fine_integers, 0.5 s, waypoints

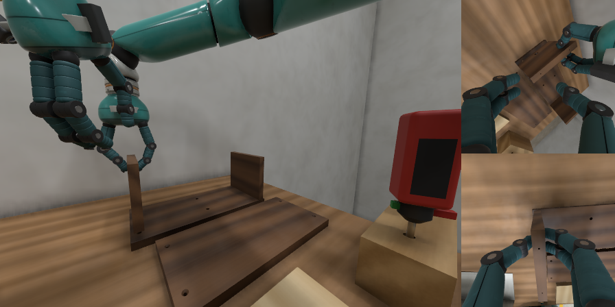R 577 -59 131, -4 -1 -100, -2 -100 1, 9, tips 0 -12 145, 12 14 146, -12 14 146. L 463 -38 210, 35 -25 -90, 73 -53 43, 54, tips 0 36 146, 12 -35 147, -12 -35 147. Base. Camera 173 -52 203, 82 -56 -14, -57 -83 0
57687,-5931,13113,31264,-338,-565,907,0,-1227,14458,1152,1372,14619,-1151,1408,14569,46290,-3836,21023,24338,12455,2804,5417,0,3623,14580,1152,-3509,14672,-1152,-3500,14685,0,0,0

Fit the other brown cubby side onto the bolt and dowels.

57602,-6004,12060,31247,-334,-673,0,0,1344,12886,1152,-818,13572,-1151,-580,13612,46346,-3866,20841,24342,12455,2797,5428,0,3657,14603,1152,-3520,14696,-1151,-3491,14709,1,25,1
